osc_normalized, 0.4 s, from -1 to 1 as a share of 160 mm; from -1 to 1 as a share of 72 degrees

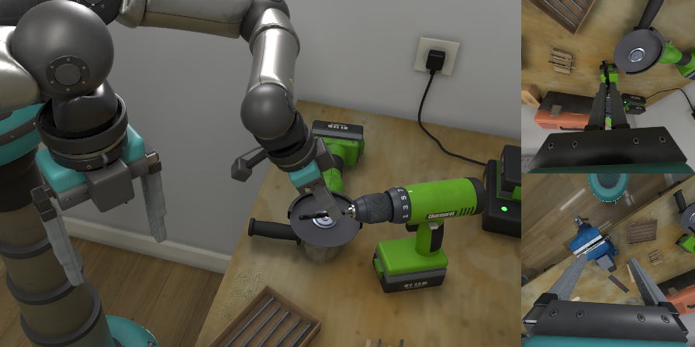R 399 33 407, 0 0 -100, 0 100 0, 80. L 353 385 201, 21 41 -89, -89 45 0, 7. Camera 774 -69 859, -58 43 -69, 59 81 1

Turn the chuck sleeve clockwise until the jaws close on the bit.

[0.000, 0.000, 0.000, 0.000, 0.000, 0.000, -1.00, -0.003, -0.001, -0.003, 0.069, -0.059, 0.000, -0.52]
